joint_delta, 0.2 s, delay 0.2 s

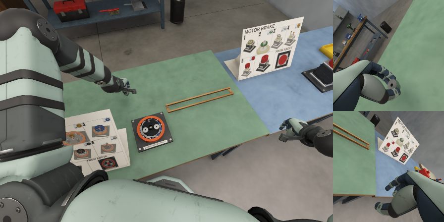R joints 148 31 -26 128 -10 24 -33, 421 -381 173, 1 0 -100, 98 -18 1, 20, tips 12 16 104, 13 62 105, 5 36 62, -8 34 55. L joints 120 23 3 103 8 21 -10, 540 315 95, 0 -1 -100, -97 -22 1, 17, tips 13 -23 104, 20 -51 106, 5 -53 104, -8 -35 48. Torso joints 801. Base. Head 12 60. Camera 120 14 717, 49 10 -87, 21 -98 0

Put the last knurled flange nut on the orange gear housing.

R499501500499500500500501t500500500i500499500m500500500r500500500 L522348661660850527999485t502487496i499508498m500505498r500500500 B500500500 E500500
